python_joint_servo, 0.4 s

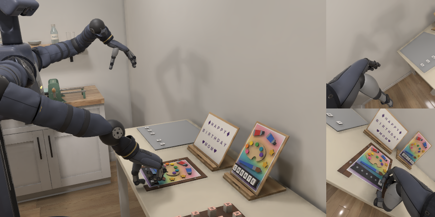R joints 28 96 -57 106 71 -25 23, 443 -496 6, 0 0 -100, 100 3 0, 13, tips 18 26 107, 18 66 107, 7 43 74, -10 39 65, -22 39 59. L joints 98 49 -71 120 72 -96 67, 498 168 280, 0 0 -100, -100 0 0, 96, tips 15 12 123, 21 -106 124, 4 -106 125, -13 -107 122, -28 -104 102. Torso joints 633. Camera 254 -1282 495, 28 91 -29, 95 -30 -4
right.servo_j([0.496, 1.673, -1.003, 1.853, 1.240, -0.439, 0.407])
right.gripper.move(0.013)
right.move_thumb(0.018, 0.026, 0.107)
right.move_index(0.018, 0.066, 0.107)
right.move_middle(0.007, 0.043, 0.074)
right.move_ring(-0.010, 0.039, 0.065)
right.move_little(-0.022, 0.039, 0.059)
left.servo_j([1.706, 0.848, -1.240, 2.091, 1.252, -1.677, 1.171])
left.gripper.move(0.096)
left.move_thumb(0.015, 0.012, 0.123)
left.move_index(0.021, -0.106, 0.124)
left.move_middle(0.004, -0.106, 0.125)
left.move_ring(-0.013, -0.107, 0.122)
left.move_little(-0.028, -0.104, 0.102)
torso.move(0.633)

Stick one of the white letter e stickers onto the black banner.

right.servo_j([0.498, 1.683, -0.997, 1.862, 1.254, -0.449, 0.399])
right.gripper.move(0.011)
right.move_thumb(0.018, 0.029, 0.106)
right.move_index(0.017, 0.065, 0.107)
right.move_middle(0.007, 0.044, 0.074)
right.move_ring(-0.010, 0.040, 0.065)
right.move_little(-0.021, 0.039, 0.059)
